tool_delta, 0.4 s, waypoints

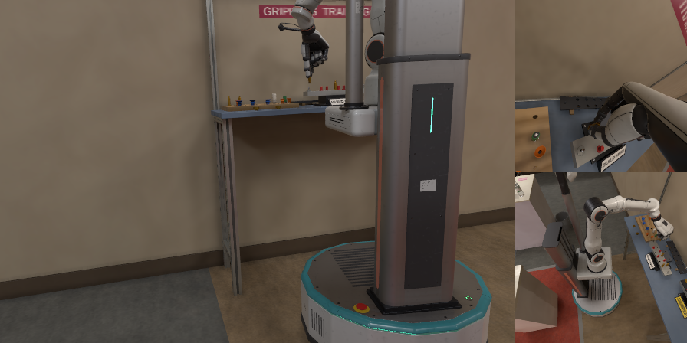R 255 -69 1813, 1 100 4, 49 -4 87, 0, tips 30 51 178, 29 78 176, 8 57 91, -14 53 83, -30 53 78. Base. Camera 934, -1 21 98, 100 5 0

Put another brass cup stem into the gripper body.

R371559486499499495500t503522493i499483493m500500500r499499501l501500500
